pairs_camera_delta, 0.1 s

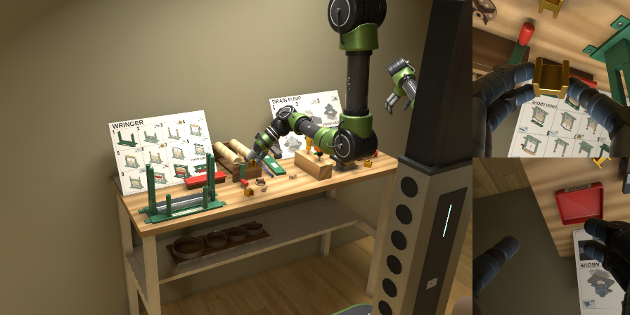R 718 -215 1907, -1 70 71, -95 21 -22, 60, tips 0 -39 145, 12 38 146, -12 38 146. L 57 16 1673, -42 62 67, -66 30 -69, 24, tips 0 20 145, 12 -21 146, -12 -21 146. Base. Camera 840, 1 -92 -40

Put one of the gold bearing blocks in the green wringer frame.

R: position x=+0 y=+0 z=+0 grip=+1 thumb thumb_x=+0 thumb_y=+0 thumb_z=+0 index index_x=+0 index_y=+0 index_z=+0 middle middle_x=+0 middle_y=+0 middle_z=+0 | L: position x=-51 y=-31 z=-37 rotation rx=-0.2 ry=+3.4 rz=+2.2 grip=-15 thumb thumb_x=+0 thumb_y=-13 thumb_z=-4 index index_x=+0 index_y=+10 index_z=-3 middle middle_x=+0 middle_y=+12 middle_z=-4 | base forward=+0 left=+0 turn_left=+0.0
